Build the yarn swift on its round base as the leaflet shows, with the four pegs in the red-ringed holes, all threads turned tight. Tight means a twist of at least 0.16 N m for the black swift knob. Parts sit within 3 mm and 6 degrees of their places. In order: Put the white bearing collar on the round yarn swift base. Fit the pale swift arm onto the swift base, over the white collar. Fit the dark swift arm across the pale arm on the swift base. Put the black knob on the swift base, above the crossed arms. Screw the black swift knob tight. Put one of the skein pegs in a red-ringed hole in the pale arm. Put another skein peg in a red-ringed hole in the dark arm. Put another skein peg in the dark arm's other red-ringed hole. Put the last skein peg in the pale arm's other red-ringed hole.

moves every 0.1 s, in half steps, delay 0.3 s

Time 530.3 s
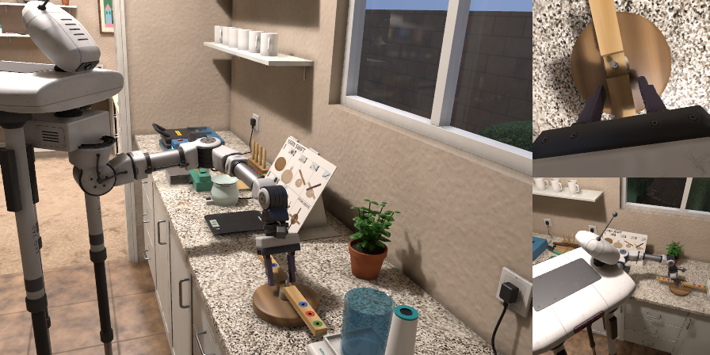C519 R518672531514592464407500464052e458608625

R500484502500496500500
R497468505500490500500
R492454510500480500500
R487450514500472500500
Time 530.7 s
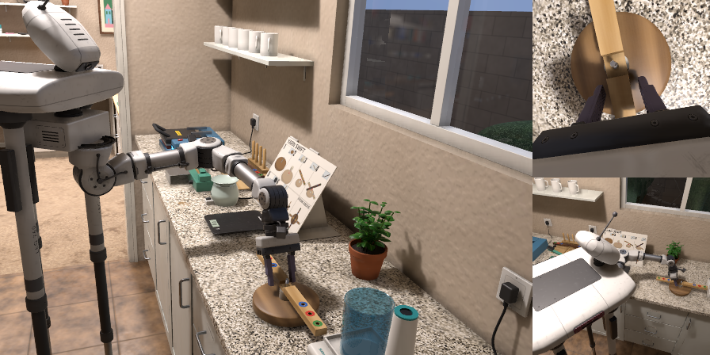C519 R518671531514592464407500464052e458607625

R483458515500466500500
R481470515500464500500
R482478517500464500500
R479482516500464500500
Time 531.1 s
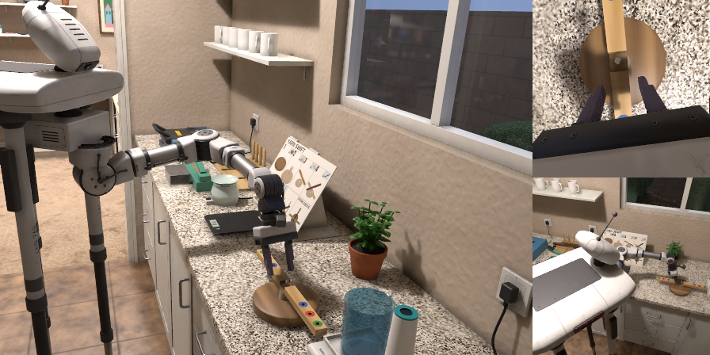C519 R516661533520592466414500449052e454599628

R479486516500464498500
R479490516500464500500
R477492516500464500500e491488506
R477494516502464500500e496504509
